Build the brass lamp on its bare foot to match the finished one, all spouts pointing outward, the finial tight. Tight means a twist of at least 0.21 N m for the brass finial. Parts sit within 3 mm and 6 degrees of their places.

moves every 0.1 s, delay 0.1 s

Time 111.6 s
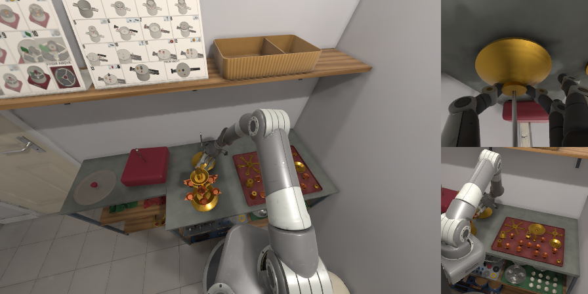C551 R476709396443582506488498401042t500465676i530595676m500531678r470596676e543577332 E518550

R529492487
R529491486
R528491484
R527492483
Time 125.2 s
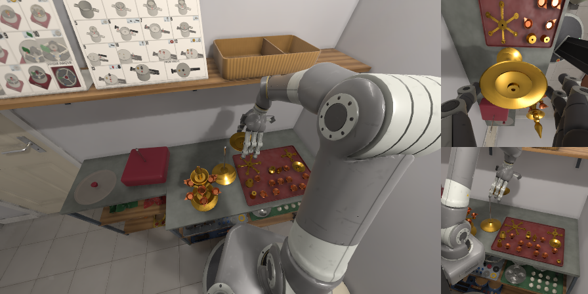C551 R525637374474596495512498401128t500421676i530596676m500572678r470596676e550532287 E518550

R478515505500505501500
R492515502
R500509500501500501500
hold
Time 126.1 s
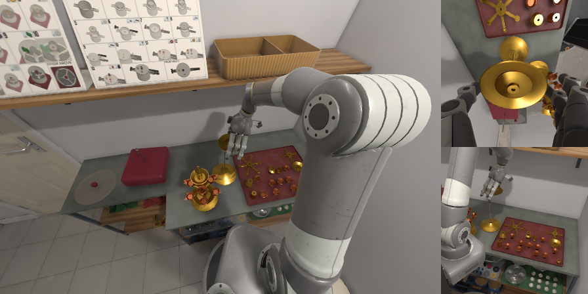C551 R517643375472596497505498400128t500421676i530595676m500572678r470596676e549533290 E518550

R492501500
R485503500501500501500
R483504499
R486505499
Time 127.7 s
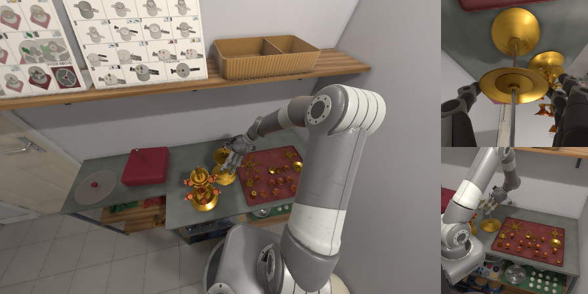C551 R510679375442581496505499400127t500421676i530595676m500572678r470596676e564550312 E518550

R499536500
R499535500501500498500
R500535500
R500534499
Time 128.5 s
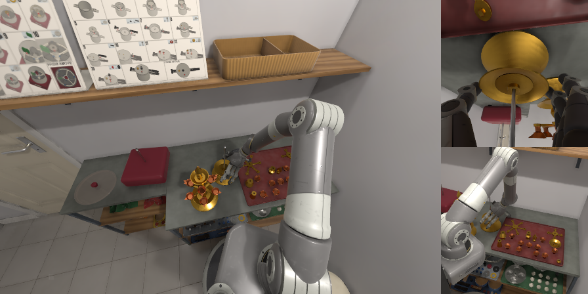C551 R510708375445584497505499400127t500422676i530595676m500572678r470596676e566568326 E518550

R500505499e501504502
Re500501501
hold
hold
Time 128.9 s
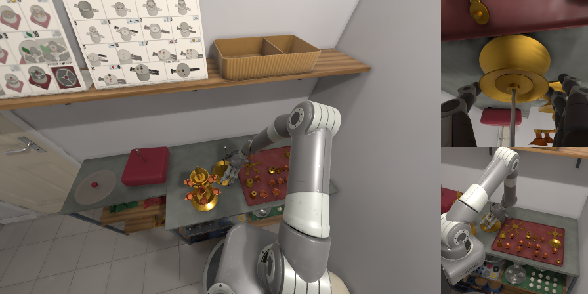C551 R510710375445584497505500400127t500421676i530595676m500572678r470596676e566569327 E518550

hold
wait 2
Rt500510502m500485502
R500499500t500499500m500500501
R500498500t500499500m500501500
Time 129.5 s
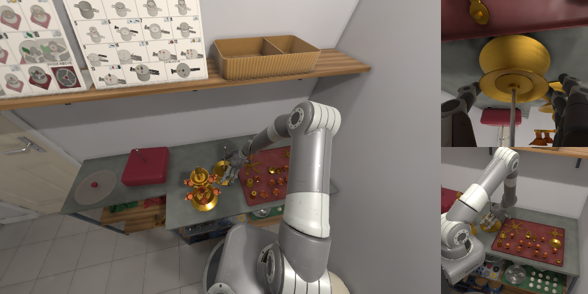C551 R510710375445584497505500400129t500420676i530595676m500573678r470596676e566569327 E518550

Rt500498500m500502500
R501498500t500497501m500503500
R501497500t500494501i500508496m500510500r500508496
R504495500t500493500i500518490m500511500r500517491
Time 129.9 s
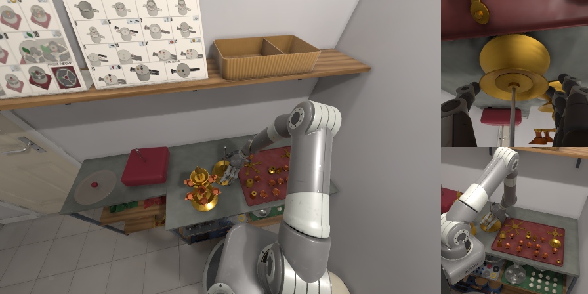C551 R510709375445584497505500400140t500416676i530597675m500579678r470597675e566568327 E518550

R507493500t500497500i500520488m500506500r500517490
R512488500i500518488r500516489
R516484501t500501500i500511492r500513490
R514486501i500508494r500510492
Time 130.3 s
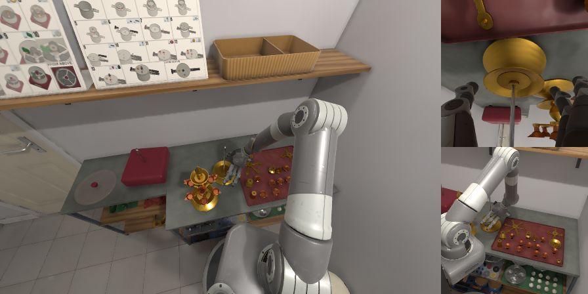C551 R515704375445584497505500400149t500413676i530619661m500585678r470618662e568564324 E518550

R509491500i500505496r500506495
R504496500
hold
Rr500501499
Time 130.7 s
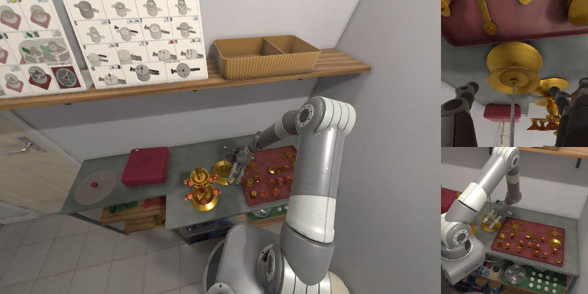C551 R517701375445584497505500400149t500413676i530624658m500585678r470624657e568562322 E518550

R500500500
hold
Rt500499500m500501500
Rt500497500m500502500
Rt500495500m500504500
Rt500495500m500504500
Rm500503500
Rt500499500
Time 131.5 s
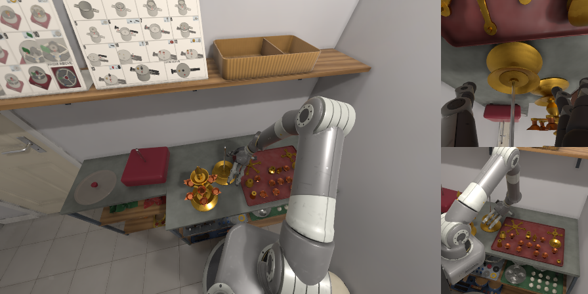C551 R517701375445584497505500400153t500407676i530624658m500590678r470625657e568562323 E518550

hold
hold
R504496497500499499500t500504500m500496500
R510492493500499497500t500512500m500488500
R519485485500499494500m500489500
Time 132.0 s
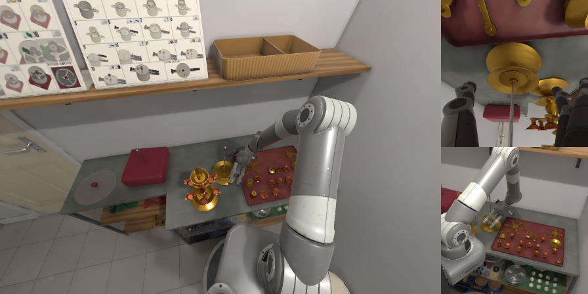C551 R520700374447585497506500400149t500412677i530624658m500585679r470625657e568560321 E518550

R527480478500498491500t500510499m500489499
R536478471499499487500t500508499m500489499e487467470
R543482467499500483500t500507500m500489500e482467467
R543495468499500481500t500506500m500488500e477476475
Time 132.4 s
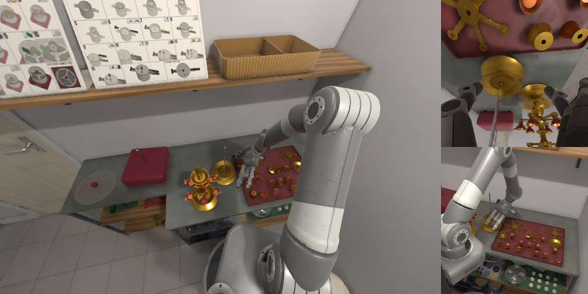C551 R535691362464593497506499400123t500424676i530624657m500570678r470625657e562546308 E518550

R538511473499501481500t500507499m500487500e475488490
R527525483499501484500t500507499m500488500e481502506
R517531491499500490500t500508499m500488500e488512517
R508527496499500495500t500508500m500488500e493514518
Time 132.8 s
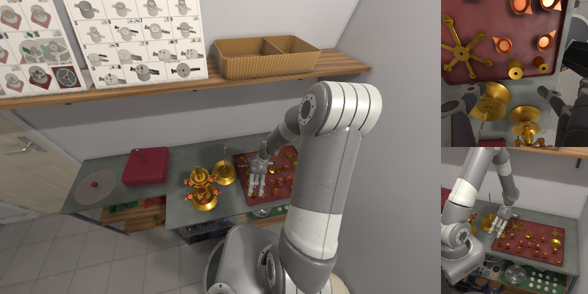C551 R548700354484599496505497400100t500432676i530624657m500555678r470625657e556546309 E518550

R502519498t500509500m500488495e497511513
R500509499t500510500m500488489e499506506
Rt500510500m500487483e499502501
Rt500510500m500496492
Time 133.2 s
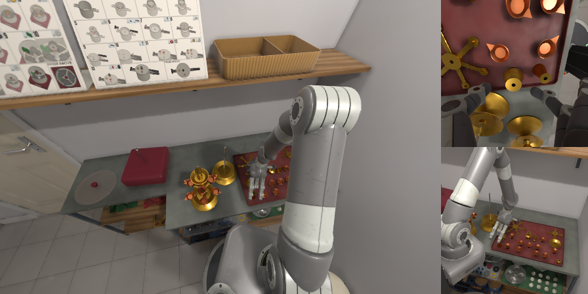C551 R549705354485599496505497400073t500442676i530624657m500538667r470625657e555549312 E518550

R500500500t500510499m500496493
Rt500512493m500498497
Rt500512488
Rt500513484
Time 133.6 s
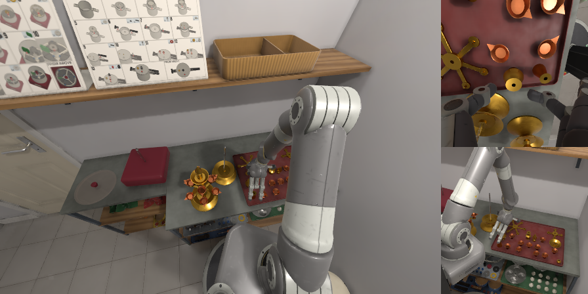C551 R549705354486599496505497400054t500456670i530624657m500534660r470625657e555549312 E518550

Rt500508494m500497499r500499501
Rt500503503i500496503m500492497r500495504
Rt500497503i500501499m500501500r500501500
R500501500t500500495m500503501
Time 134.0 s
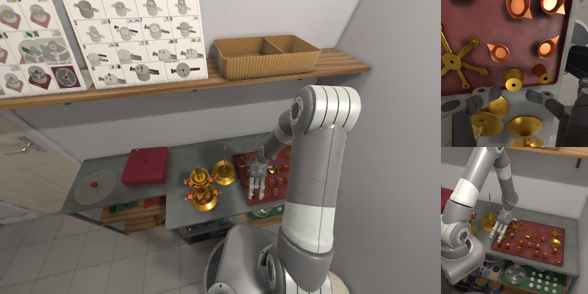C551 R549705354486599496505497400043t500463665i530622659m500529659r470622659e555549312 E518550

R500508499
R500516499t500501496i500501499r500501499
R500519500t500500498
R500517500
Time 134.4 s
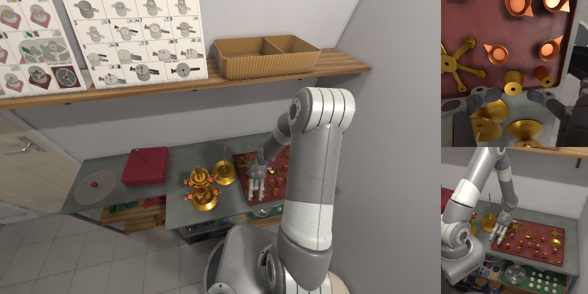C551 R549711353486599496505496400046t500464658i530625657m500533660r470624657e556552316 E518550

R500510499
hold
R501500500
hold
hold
